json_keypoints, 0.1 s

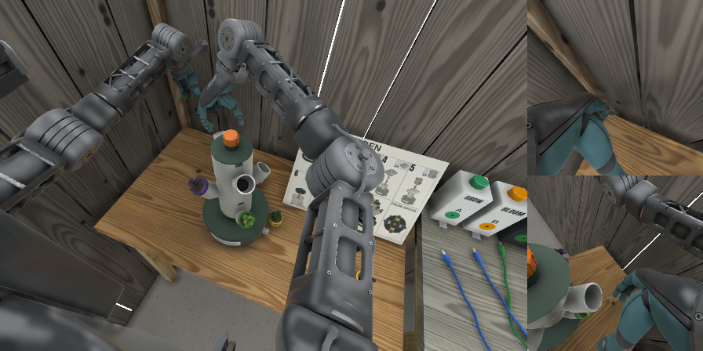R 577 -7 328, 4 -27 -96, -19 94 -27, 73, tips 15 3 124, 23 90 126, 6 91 126, -10 40 66. L 757 153 258, -11 -33 -94, -73 -62 30, 96, tips 16 17 120, 21 -108 123, 4 -112 123, -12 -112 119. Base. Camera 82 -192 779, 60 8 -79, 20 -98 5
{"right": {"points": [572.6, 26.0, 443.5, 585.9, -50.3, 340.7, 567.9, 37.1, 315.4], "thumb": [14.8, 2.8, 124.4], "index": [23.3, 90.3, 125.7], "middle": [5.9, 90.8, 125.5], "ring": [-9.9, 40.2, 65.9]}, "left": {"points": [770.7, 192.9, 370.4, 715.1, 117.6, 275.5, 799.5, 189.0, 240.3], "thumb": [15.5, 17.5, 119.6], "index": [20.8, -108.5, 123.1], "middle": [3.8, -111.7, 122.5], "ring": [-12.2, -112.3, 118.9]}, "base": [0.0, 0.0, 0.000]}

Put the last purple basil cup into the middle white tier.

{"right": {"points": [604.9, -4.6, 406.4, 611.8, -76.6, 299.9, 598.7, 13.3, 279.1], "thumb": [14.9, 2.4, 124.6], "index": [23.7, 90.8, 125.8], "middle": [5.8, 91.7, 125.0], "ring": [-9.9, 40.2, 66.0]}, "left": {"points": [770.6, 192.9, 370.5, 715.0, 117.6, 275.7, 799.4, 189.0, 240.5], "thumb": [15.9, 18.3, 119.6], "index": [21.6, -112.2, 120.8], "middle": [3.9, -112.3, 122.7], "ring": [-12.1, -112.7, 118.9]}, "base": [0.2, 0.0, 0.000]}
